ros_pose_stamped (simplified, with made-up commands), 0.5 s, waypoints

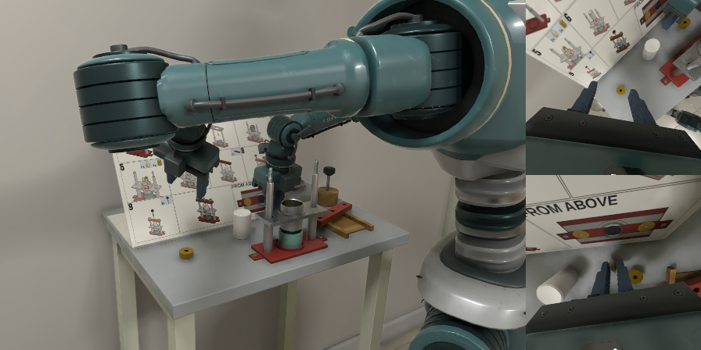R 465 -89 31, 13 -3 -99, -22 -97 0, 13. L 489 164 164, 41 -37 -83, -91 -27 -32, 56. Base. Camera -137 752 473, 57 -76 -32, -79 -61 3
right_pose: {position: {x: 0.4652, y: -0.0895, z: 0.0308}, orientation: {x: 0.991, y: -0.112, z: 0.069, w: 0.008}}
right_gripper: {position: 0.0130}
left_pose: {position: {x: 0.4887, y: 0.1643, z: 0.1645}, orientation: {x: 0.745, y: -0.602, z: 0.288, w: 0.019}}
left_gripper: {position: 0.0563}
base: {forward: 0.0000, left: 0.0000, turn_left: 0.000}

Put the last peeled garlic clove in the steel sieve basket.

right_pose: {position: {x: 0.4452, y: -0.0763, z: 0.1325}, orientation: {x: 0.983, y: -0.135, z: 0.120, w: 0.020}}
right_gripper: {position: 0.0109}
left_pose: {position: {x: 0.4888, y: 0.1642, z: 0.1647}, orientation: {x: 0.745, y: -0.602, z: 0.288, w: 0.019}}
base: {forward: -0.0006, left: 0.0000, turn_left: 0.000}
